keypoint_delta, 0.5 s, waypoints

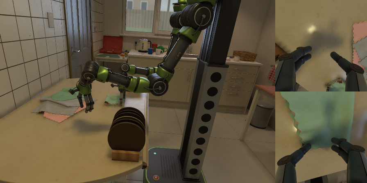R -85 531 1178, 1 98 19, 5 -19 98, 52, tips 0 -35 145, 12 34 146, -12 34 146. L -262 439 837, 0 100 0, -73 0 69, 50, tips 0 34 145, 12 -33 147, -12 -33 147. Base. Camera 1342, 2 36 93, 100 -6 0

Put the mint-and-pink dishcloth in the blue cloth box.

R491479515499501496500499505t500499500i500502500m500500500 L500500500496500503503500497t500500500i500500500m500499501 B500500500
